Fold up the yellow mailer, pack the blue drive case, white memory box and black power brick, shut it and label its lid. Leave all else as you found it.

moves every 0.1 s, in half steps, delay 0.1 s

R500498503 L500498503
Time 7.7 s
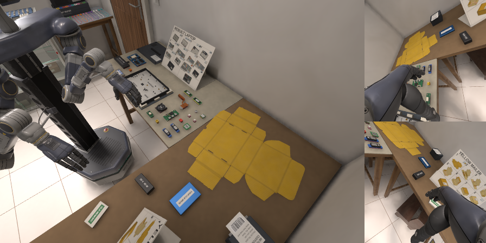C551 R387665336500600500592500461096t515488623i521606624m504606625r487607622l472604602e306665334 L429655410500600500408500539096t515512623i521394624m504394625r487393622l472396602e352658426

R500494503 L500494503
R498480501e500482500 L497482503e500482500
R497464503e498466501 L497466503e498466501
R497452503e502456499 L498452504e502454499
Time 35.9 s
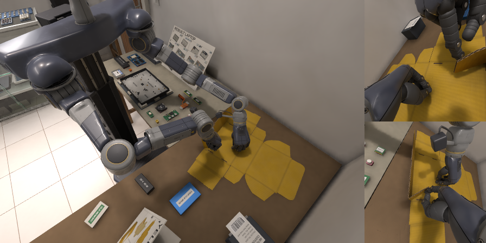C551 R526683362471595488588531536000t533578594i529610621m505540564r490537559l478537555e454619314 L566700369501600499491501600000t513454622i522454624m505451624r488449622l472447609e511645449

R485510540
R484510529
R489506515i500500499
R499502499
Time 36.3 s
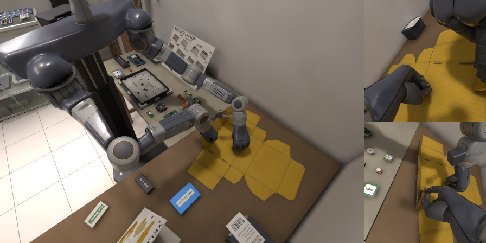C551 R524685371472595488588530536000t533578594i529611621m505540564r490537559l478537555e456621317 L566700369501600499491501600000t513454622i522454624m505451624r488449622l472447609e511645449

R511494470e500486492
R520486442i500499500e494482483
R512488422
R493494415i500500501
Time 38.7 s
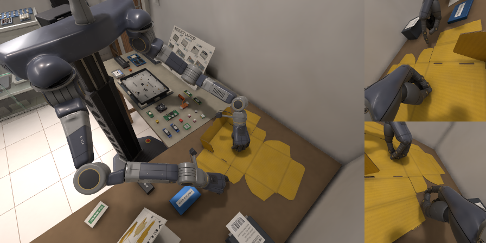C551 R534698321505600507600495504000t533578594i529610621m505540564r490537559l478537555e430636304 L566700369501600499491501600000t513454622i522454624m505451624r488449622l472447609e511645449

R500526500
R500526500e503506506
R500522500e503502503
R503512503
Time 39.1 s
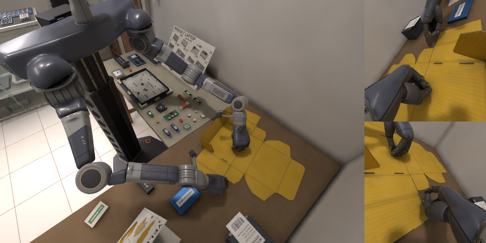C551 R534703320505600507600495504000t533578594i529610621m505540564r490537559l478537555e431637306 L566700369501600499491501600000t513454622i522454624m505451624r488449622l472447609e511645449

R505506507
R506504508
R509506511
R510506512
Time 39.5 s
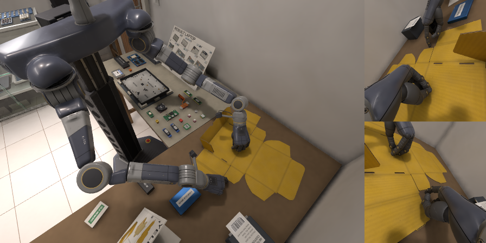C551 R535703321506600507600494504000t533578594i528610622m505540564r490537559l478537555e431637306 L566700369501600499491501600000t513454622i522454624m505451624r488449622l472447609e511645449

R508504512
R505498510i502502499
R503490508i503503499
R503482508i504504498
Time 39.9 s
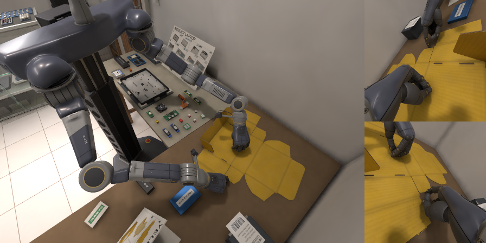C551 R536702322506600507600494503000t533578594i526607622m505540564r490537559l478537555e433637306 L566700369501600499491501600000t513454622i522454624m505451624r488449622l472447609e511645449

R505476510i505504498
R508470512i505505498
R509466517500498500500i506505498
R514464523i506506498
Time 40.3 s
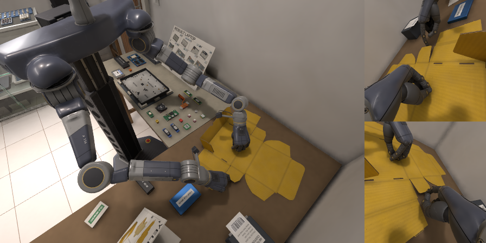C551 R537698323505600507600495503000t533578594i526607622m505540564r490537559l478537555e433635306 L566700369501600499491501600000t513454622i522454624m505451624r488449622l472447609e511645449

R518464530i506506498e520478499
R526466537i507506497
R532472545i507508497
R535484554i507508497
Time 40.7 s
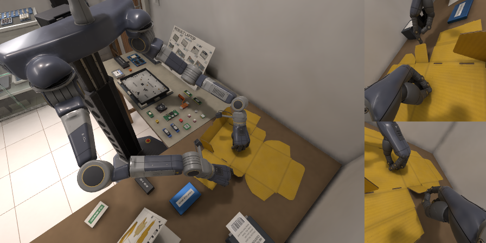C551 R541688328507600507600493502000t533578594i528607622m505540564r490537559l478537555e438630306 L566700369501600499491501600000t513454622i522454624m505451624r488449622l472447609e511645448

R538498556
R540508551i502501499
R536516547i501498501e547492535
R530528538i498498501e540498534
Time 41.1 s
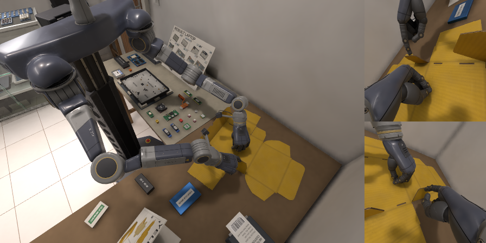C551 R549687338506600507600494504000t533578594i535616618m505540564r490537559l478537555e445629310 L566700369501600499491501600000t513454622i522454624m505451624r488449622l472447609e511645448

R525538531i497498501e531506534
R516544521i496496502
R509542514
R506538508i498496502
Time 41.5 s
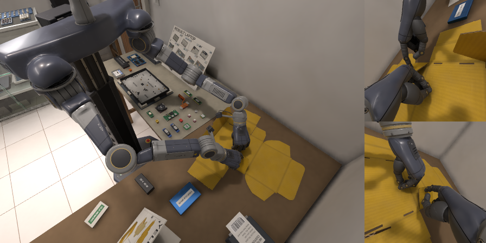C551 R554694345505600507600495504000t533578594i532615619m505540564r490537559l478537555e452630317 L566700369501600499491501600000t513454622i522454624m505451624r488449622l472447609e511645449

R503532503i497495502
R503518500
R500502497i498496501
R495474493
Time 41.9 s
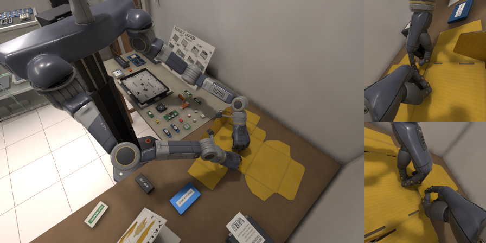C551 R555700346505600507600494504000t533578594i529610621m505540564r490537559l478537555e453633321 L566700369501600499491501600000t513454622i522454624m505451624r488449622l472447609e511645449

R488450484i499498501
R473444464e471478455
R460450449i500501500
R444474443i501502499
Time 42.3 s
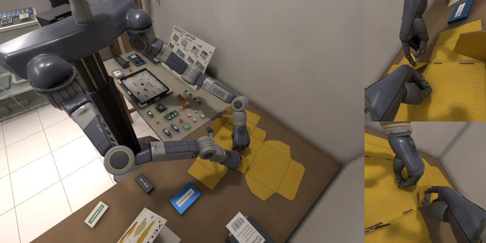C551 R552692342506600506600494504000t533578594i528608622m505540564r490537559l478537555e449630314 L566700369501600499491501600000t513454622i522454624m505451624r488449622l472447609e511645449

R432496444
R424506450e425512458
R422508458e420510462
R416508467e415514471
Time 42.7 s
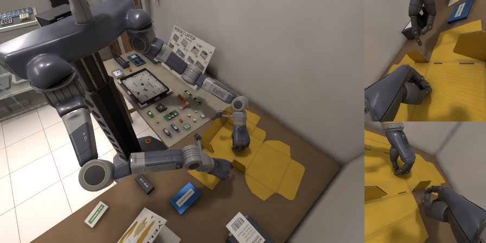C551 R535689329506600507600494504000t533578594i529610621m505540564r490537559l478537555e429632302 L566700369501600499491501600000t513454622i522454624m505451624r488449622l472447609e511645449

R414508475e414516478
R413510480e413514485
R413512480e412512490
R413512480e411510497
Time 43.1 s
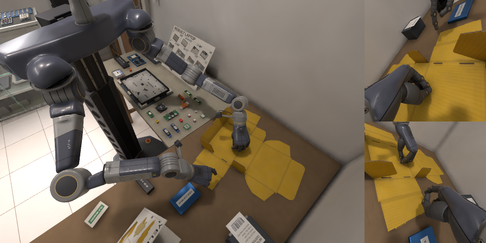C551 R518690324506600507600494504000t533578594i529610621m505540564r490537559l478537555e414635299 L566700369501600499491501600000t513454622i522454624m505451624r488449622l472447609e511645449

R419516482e417508502
R444532490e444510508
R473544494e475514510
R491530498
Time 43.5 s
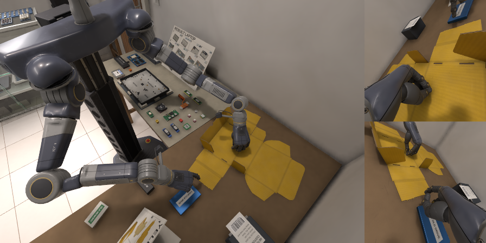C551 R501694321506600507600494504000t533578594i529610621m505540564r490537559l478537555e396637299 L566700369501600499491501600000t513454622i522454624m505451624r488449622l472447609e511645448

hold
hold
hold
R501514499
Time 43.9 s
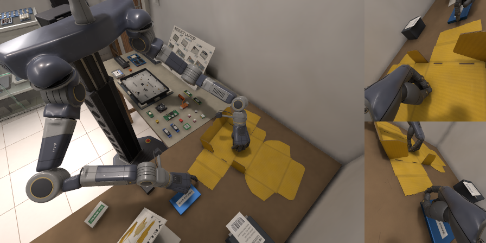C551 R500698321505600507600494504000t533578594i529610621m505540564r490537559l478537555e395639300 L566700369501600499491501600000t513454622i522454624m505451624r488449622l472447609e511645448

R503528500
R503528500
R501522501
R503512503
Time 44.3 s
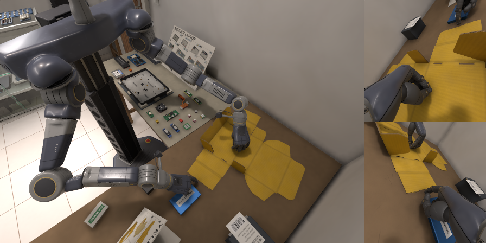C551 R500703320505600507600495504000t533578594i529610621m505540564r490537559l478537555e396640301 L566700369501600499491501600000t513454622i522454624m505451624r488449622l472447609e511645448

R504506504
R506504508
R508504512
R509504514
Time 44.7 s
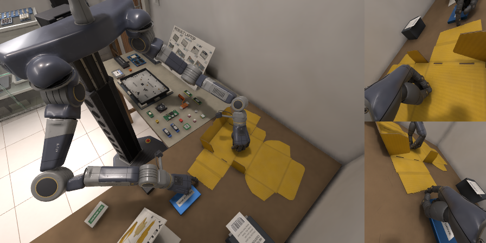C551 R501703322506600507600494504000t533578594i528610621m505540564r490537559l478537555e397642302 L566700369501600499491501600000t513454622i522454624m505451624r488449622l472447609e511645448

R509504511
R508498510i502501500
R505490507
R505482507
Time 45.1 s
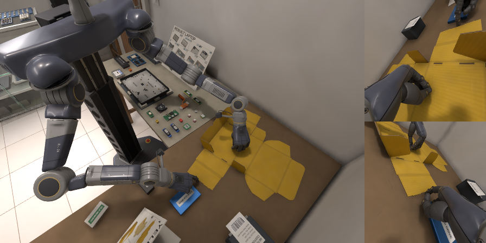C551 R502702322506600507600494503000t533578594i526606622m505540564r490537559l478537555e397642302 L566700369501600499491501600000t513454622i522454624m505451624r488449622l472447609e511645448

R505476510i504505499
R509470514i505506498
R511466518i505506498e512486490
R517462526i506508497e518484489
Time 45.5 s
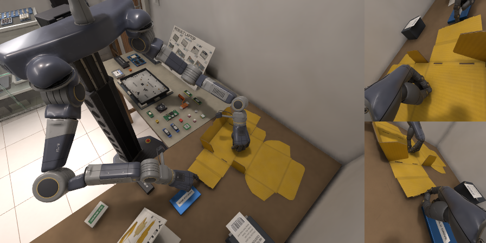C551 R503697323505600506600495502000t533578594i526604624m505540564r490537559l478537555e398641301 L566700369501600499491501600000t513454622i522454624m505451624r488449622l472447609e511645448

R521462533i507510496e525490493
R529464543e537494496
R535472551i508512495e545496498
R539484558i509514494e554498503
